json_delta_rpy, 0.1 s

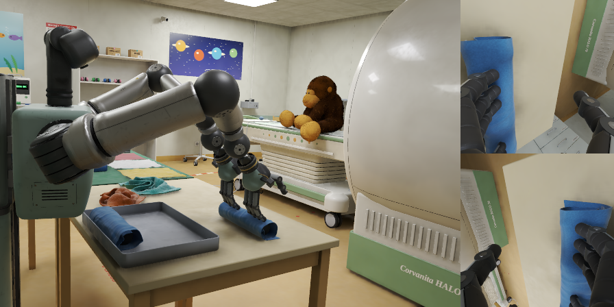R 665 -51 902, 59 13 -80, -78 -17 -60, 99, tips 0 -59 145, 23 58 147, 0 58 147, -23 58 146. L 634 88 901, 58 13 -81, 79 17 59, 99, tips 0 59 145, 23 -58 147, 0 -58 147, -23 -58 147. Base. Camera 109 -1158 1233, 34 93 -15, 94 -34 5

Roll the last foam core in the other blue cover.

{"right": {"position": {"x": 1.9, "y": 0.4, "z": 1.4}, "rotation": {"roll": 0.7, "pitch": -2.7, "yaw": 0.0}}, "left": {"position": {"x": 2.5, "y": -0.5, "z": 1.5}, "rotation": {"roll": 0.7, "pitch": -2.6, "yaw": -0.1}, "grip": 0.80, "middle": {"middle_x": 0.0, "middle_y": -1.0, "middle_z": -1.0}}}
